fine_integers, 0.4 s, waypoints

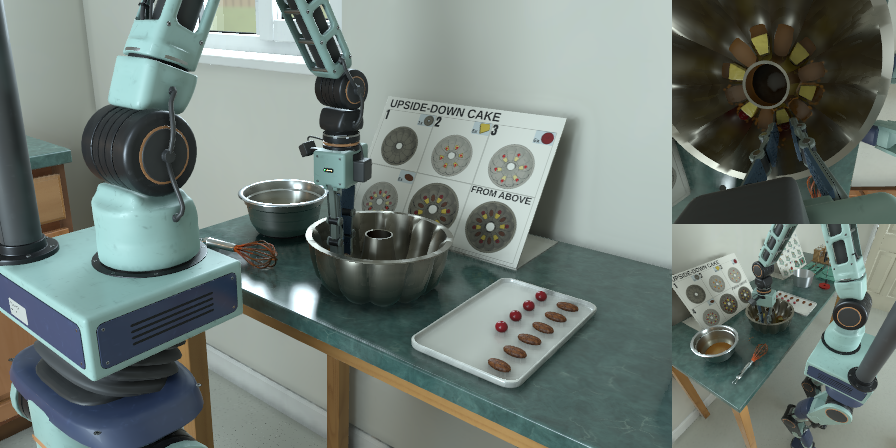R 403 -17 57, 1 0 -100, -97 -25 -1, 22. Base. Camera -386 -697 473, 71 62 -34, 66 -75 0
40292,-1671,5677,-24815,19218,-129,2185,0,0,0

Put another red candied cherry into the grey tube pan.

40328,-3667,13468,-24521,19672,-98,2586,10,-15,4
